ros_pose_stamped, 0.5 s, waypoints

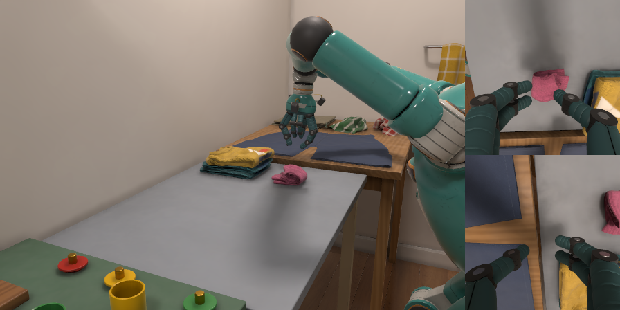R 575 -184 128, 1 0 -100, -10 100 0, 34, tips 0 -27 145, 12 25 147, -12 25 147. L 498 21 144, 7 2 -100, 99 10 7, 29, tips 0 24 146, 12 -22 147, -12 -22 147. Base. Camera 16 1133 425, 52 -81 -26, -84 -54 -1
right_pose: {position: {x: 0.5751, y: -0.1836, z: 0.1281}, orientation: {x: -0.048, y: 0.999, z: -0.001, w: 0.006}}
right_gripper: {position: 0.0345}
right_thumb: {thumb_x: 0.0000, thumb_y: -0.0266, thumb_z: 0.1453}
right_index: {index_x: 0.0115, index_y: 0.0251, index_z: 0.1466}
right_middle: {middle_x: -0.0115, middle_y: 0.0249, middle_z: 0.1466}
left_pose: {position: {x: 0.4979, y: 0.0214, z: 0.1437}, orientation: {x: 0.669, y: 0.742, z: 0.032, w: 0.020}}
left_gripper: {position: 0.0285}
left_thumb: {thumb_x: 0.0000, thumb_y: 0.0236, thumb_z: 0.1456}
left_index: {index_x: 0.0115, index_y: -0.0218, index_z: 0.1465}
left_middle: {middle_x: -0.0115, middle_y: -0.0221, middle_z: 0.1466}
base: {forward: 0.0000, left: 0.0000, turn_left: 0.000}

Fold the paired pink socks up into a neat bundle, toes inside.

right_pose: {position: {x: 0.5750, y: -0.1834, z: 0.1279}, orientation: {x: -0.048, y: 0.999, z: -0.001, w: 0.006}}
right_gripper: {position: 0.0344}
right_thumb: {thumb_x: 0.0000, thumb_y: -0.0263, thumb_z: 0.1452}
right_index: {index_x: 0.0115, index_y: 0.0250, index_z: 0.1471}
right_middle: {middle_x: -0.0115, middle_y: 0.0252, middle_z: 0.1465}
left_pose: {position: {x: 0.5186, y: -0.0038, z: 0.0730}, orientation: {x: 0.615, y: 0.775, z: -0.114, w: -0.095}}
left_gripper: {position: 0.0622}
left_thumb: {thumb_x: 0.0000, thumb_y: 0.0407, thumb_z: 0.1456}
left_index: {index_x: 0.0115, index_y: -0.0394, index_z: 0.1465}
left_middle: {middle_x: -0.0115, middle_y: -0.0395, middle_z: 0.1466}
